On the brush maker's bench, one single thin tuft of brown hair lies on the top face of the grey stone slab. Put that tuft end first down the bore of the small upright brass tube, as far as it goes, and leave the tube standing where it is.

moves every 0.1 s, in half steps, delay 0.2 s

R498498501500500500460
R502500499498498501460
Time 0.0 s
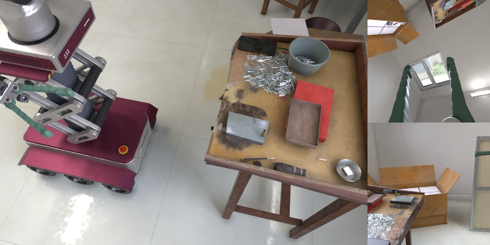C558 R425643345592506462538477590096e340556369

R510504502495494503460
R522508504487488506464
R534512505480482510500
R550516511475476513500
R564520512468470516500
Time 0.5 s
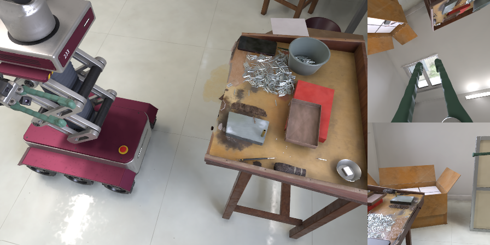C558 R429645345594507468533485593033e342557368

R580524516460462518500
R595530520454456521500
R606534523451452522500
R612534527446448522500
R614536530444444522500e620506498
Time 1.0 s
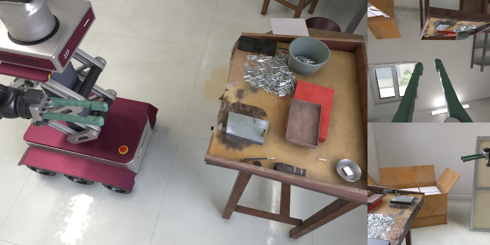C558 R451652349599517497499522597033e359558363

R614536530444444522500e623510505
R608534528445446521500
R609534530446444518500
R612536531445442516500
R610538532445442514500
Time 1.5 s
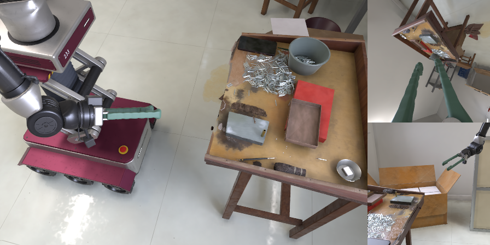C558 R483662357584543532447561559033e387558364

R606536532444440513500
R606536532443438511500
R606540534444436508500
R605540535443436506500
R597540532445436505500
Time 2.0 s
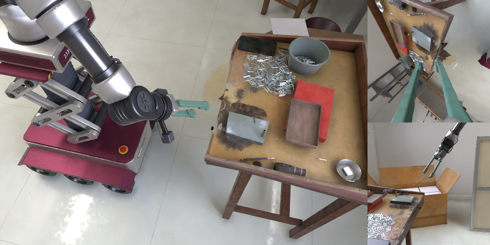C558 R514672366554572543426565484033e420563375

R597540532444434504500
R589542529447436502500
R581542528448434499500
R569542526453438496500
R558540522458442496500
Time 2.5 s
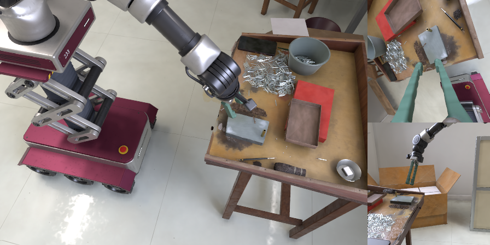C558 R542683375529592526456537418033e449580394

R542534517464452496500
R527526513470462495500
R514518511478470496500
R505512506485480496500
R498508505492488497500
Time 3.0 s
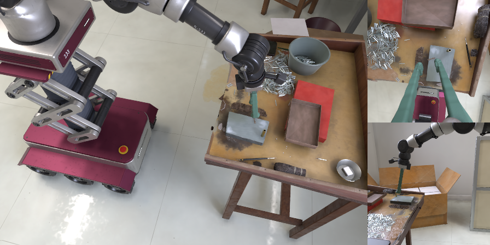C558 R557692379524597506502506400033e462598407

hold
hold
R486498503
hold
hold
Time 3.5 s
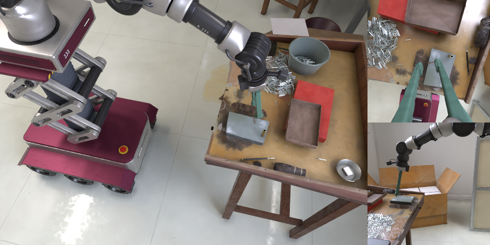C558 R559694380525597503509500400033e463601410

R484496504
hold
hold
hold
R489504501
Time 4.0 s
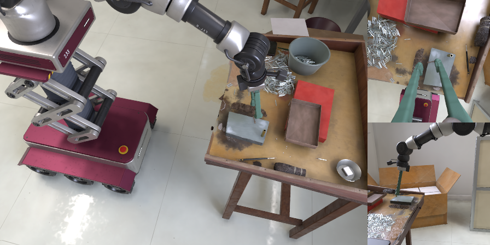C558 R559694380525597503509500400033e463600409

R492512497501502497500
R494526496500502496500
R493536499501502493500
R490534503
R487528502
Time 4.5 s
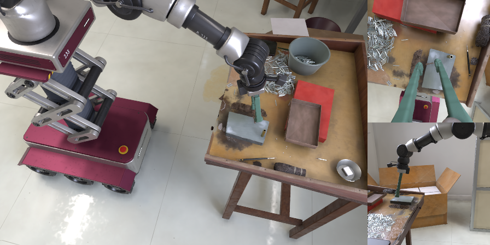C558 R560699378526596503508500400033e463604408

R487518504
R487508504
R485504505
R485506505
hold
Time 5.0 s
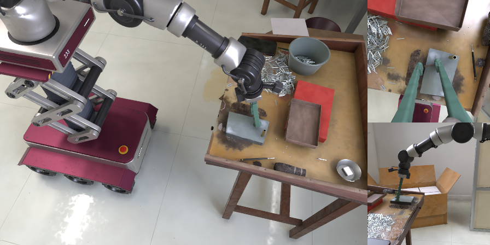C558 R560705378528596503508501400033e463609408

hold
hold
R485500505500500500485
hold
R486498507
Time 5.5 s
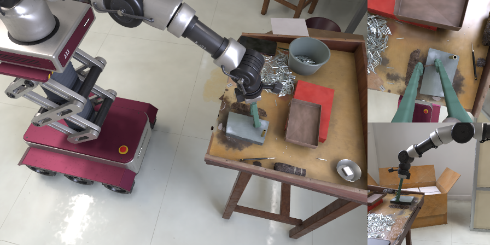C558 R560705378528596502508500400033e463609408

hold
hold
R483492506502500499497
R475486508501498497500
R463480512499488498500
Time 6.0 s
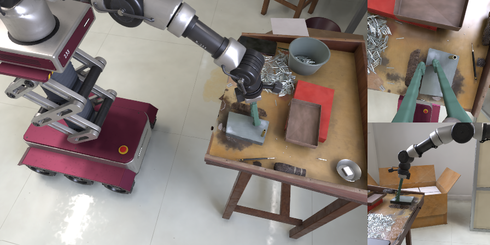C558 R560705378528596502508500400020e463609408

R450478516500476500500
R439486522501462502500
R433492522501452502500
R437498522502454499500
R447504520502462499500
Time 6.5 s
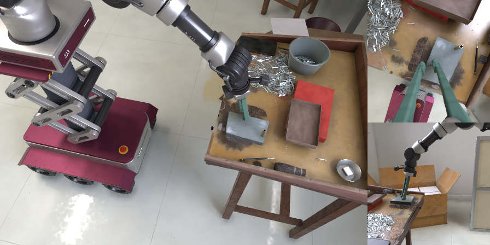C558 R549702382527596508530500405019e459593405

R462508514502476499500
R476508510500488500500
R487504504500494500496
R495500503501498502490
hold
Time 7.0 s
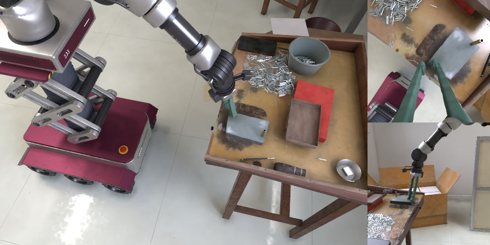C558 R539704386525596515553499415019e454586398

R498498501500500500505
R496498502499500498511
hold
hold
hold
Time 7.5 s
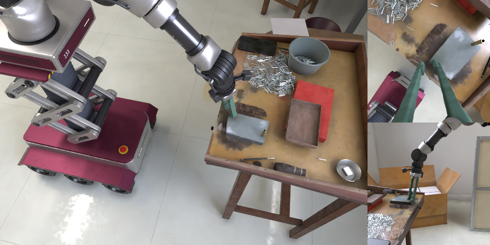C558 R539704386524596515553500415019e454586398

R495498503500500500514
hold
hold
hold
R499498498500498500500
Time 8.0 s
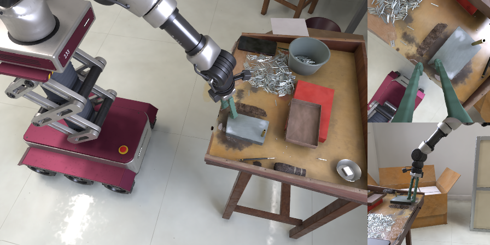C558 R539704386524596515553500415033e454586398

R503496492498496501500
R505498488497494504500
R504502491496490506500
R502506495498492505500
R499506498499496503500
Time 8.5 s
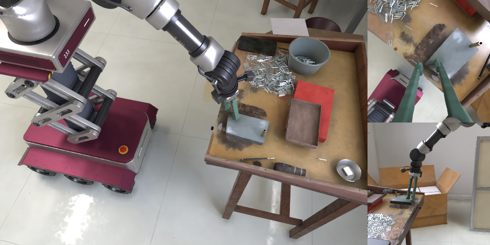C558 R540704384522597515557500418033e455588399

R497504499
hold
hold
R496500500500494500500
R496500500500490500500
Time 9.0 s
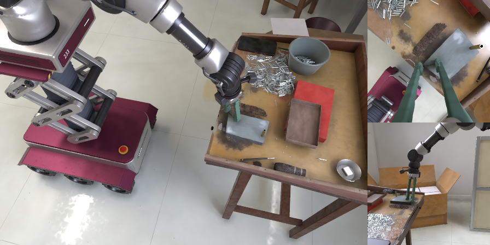C558 R541706383519597514559500419033e457592399

R496500502499494498486
hold
hold
R495500503502500499497
hold
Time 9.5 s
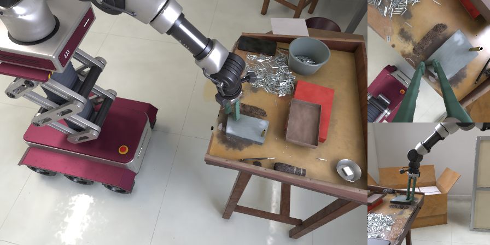C558 R541705383519597515563499422021e456592399

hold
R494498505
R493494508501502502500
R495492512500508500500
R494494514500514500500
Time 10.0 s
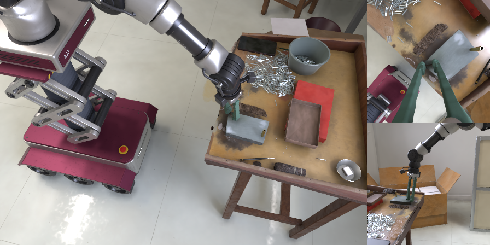C558 R541705384519597515562500422019e456592399

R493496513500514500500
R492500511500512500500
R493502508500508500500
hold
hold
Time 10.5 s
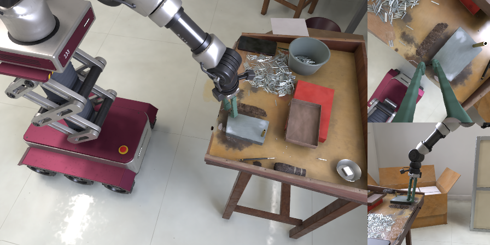C558 R540705386520597513554500416020e456588401

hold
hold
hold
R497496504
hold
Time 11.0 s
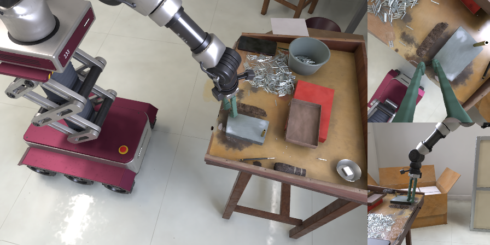C558 R540705387520597513553500415021e457588402

hold
hold
R496498500
R495498498
R493498499
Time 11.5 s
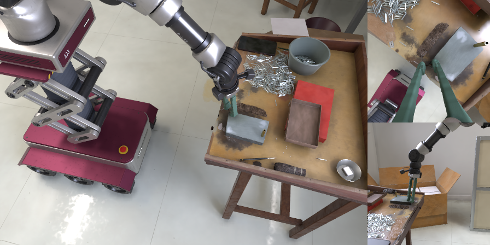C558 R540705387520597513553500415019e457588402

hold
hold
hold
R496498500500500500511
hold
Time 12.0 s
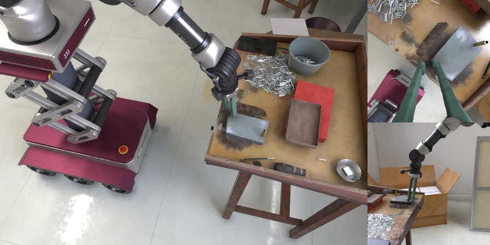C558 R539705387520597513553500415019e456588401

hold
hold
R496492502
R496484502
R496476504493492495500
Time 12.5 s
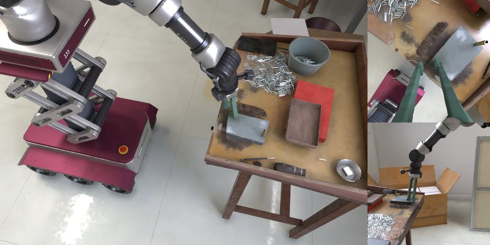C558 R539705387520597513553500415030e456588401

R493472508479478490500
R494472510465464488500
R493478508453452488500
R493486508445444489483
R491492509441444494500
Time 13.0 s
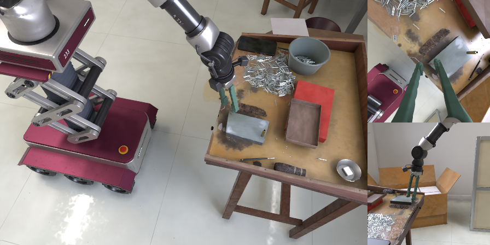C558 R539699388526597499569481430030e455578407

R491496509439444499500
R493498508437446503500
R494500505435450508500
R495502507433454514500
R495502507430456517500
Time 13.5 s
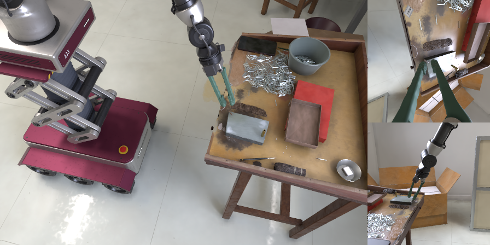C558 R537699390538586465590456491013e460572438

R495504503430458522500
R496508502433464522500
R496514502439470522500
R498518501454480516500
R498520496475490508500
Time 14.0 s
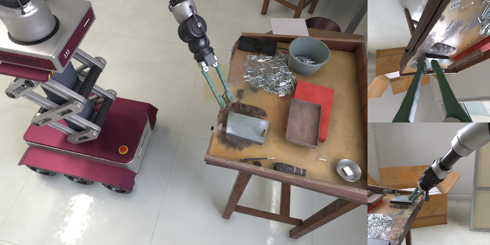C558 R537701391544563436587486546013e461601486

R499514494488498504500
R496506497
hold
hold
hold
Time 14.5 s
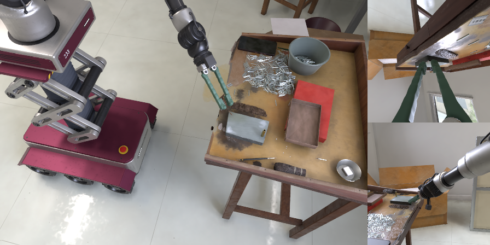C558 R537705391544555429585500553013e457621495

hold
hold
R497498499
hold
hold
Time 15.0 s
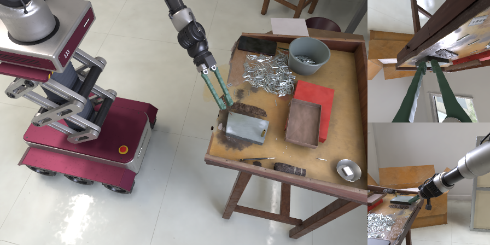C558 R537705391544555429585500553013e457621496

hold
R497504499
R498510496
R499512494
R499512494
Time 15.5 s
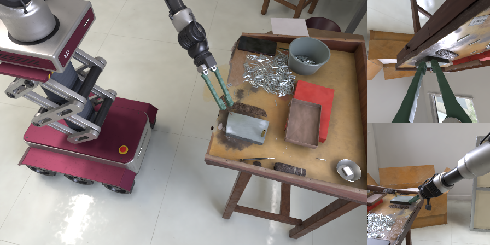C558 R537705391544555429585500553013e457621495

R499510494
R499508494
R498504496
hold
hold
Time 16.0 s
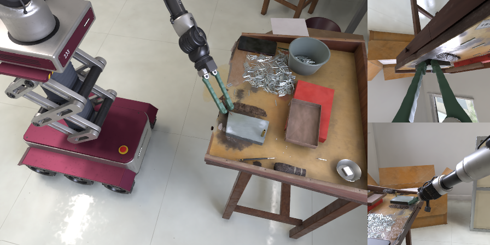C558 R538708389544555429585500553013e458624493

R497498499500500500487
hold
hold
hold
hold
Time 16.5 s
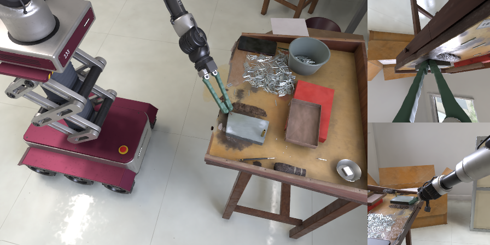C558 R538708389544555429585500553001e458624493

hold
R497492499
R500482496502500499500
R504474491511506490500
R508472485521514478500
R512470480532524466500
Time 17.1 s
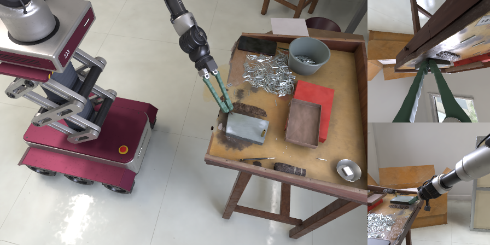C558 R538706388545555429585499553001e458623493

R514470475544534458500
R518472473555542450500
R520474472561548447500
R521476474563552448500
R521478474564554450500
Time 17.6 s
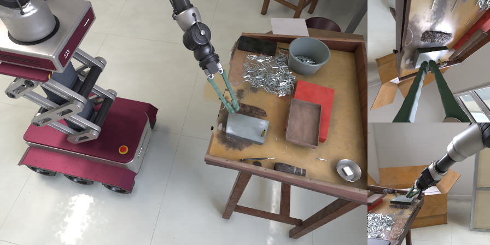C558 R542699382547562437587457522001e464605479

R521478474565556452500
R521480474565556456500
R521482474565558461500
R521484474566560462500
R524484472568564466500
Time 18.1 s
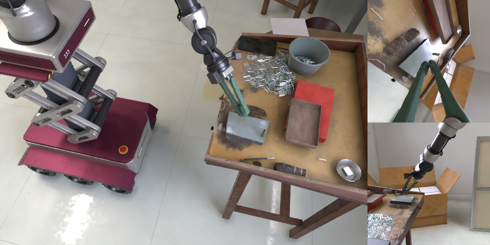C558 R549693375549573452550431447001e465583448

R524488472565562469500
R525490474559560475500e503552425
R525494474555556479500e511568445
R523498479544542485500e516576461
R520500481530532489500e519580470
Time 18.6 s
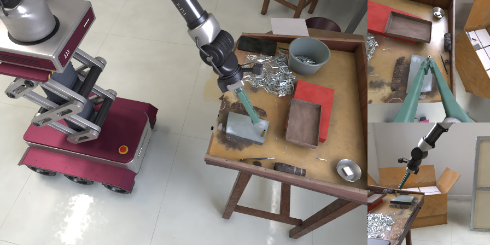C558 R557689367550581470486473405001e461579421

R517500485517518494500e519578484
R511504490507508496500e519574493
Re515560495
R496500497
hold
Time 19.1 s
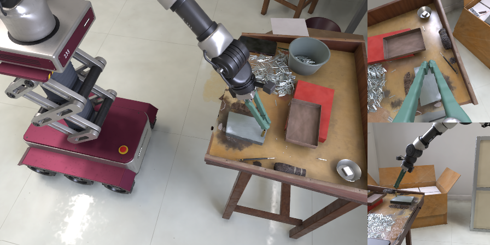C558 R563689362550584479460500408001e462587414

hold
R496500500
R496502502
R498504501500500500500
R498504501
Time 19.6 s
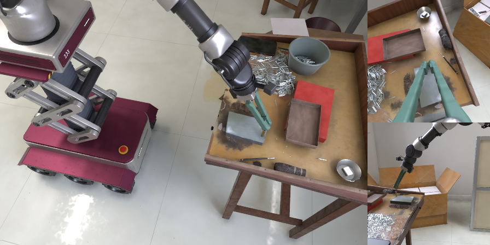C558 R564690362550584478460500408001e462588414

R496504502
R496502500
R495504498
R493506499
R493506499
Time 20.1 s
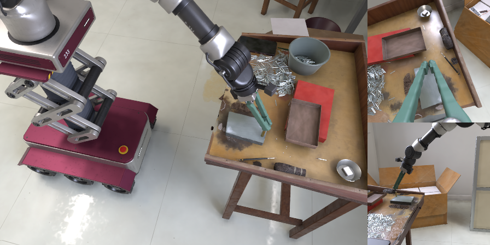C558 R564691362550584478460500408001e462590414

R493506499
R495506498
R495506498
R494506501
R494506501
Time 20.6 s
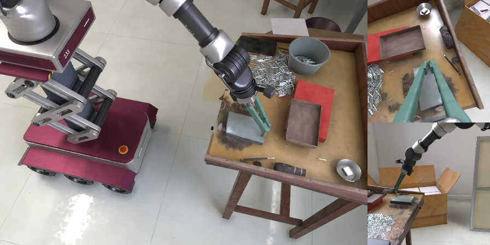C558 R564694362550584478460500408001e463592414

R493504499
hold
hold
hold
R494496501500500500510
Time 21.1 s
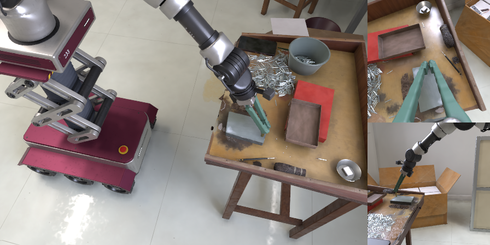C558 R564696362550584478460500408001e463593413

hold
hold
R495498498
R495494498
R493486499
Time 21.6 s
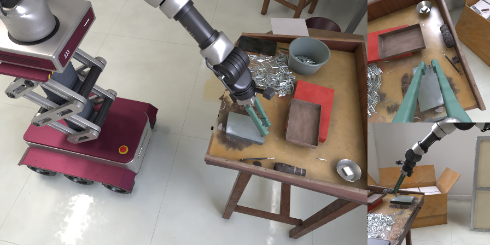C558 R564696362550584478461500408016e463593414

R487474502
R480466505
R471458510
R460454513
R456456515
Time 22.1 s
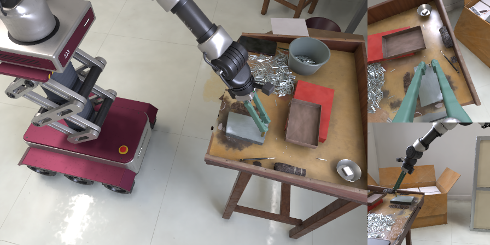C558 R562690363550584478461500408016e462588414

R458464514
R466476513
R475484508
R485490505
hold
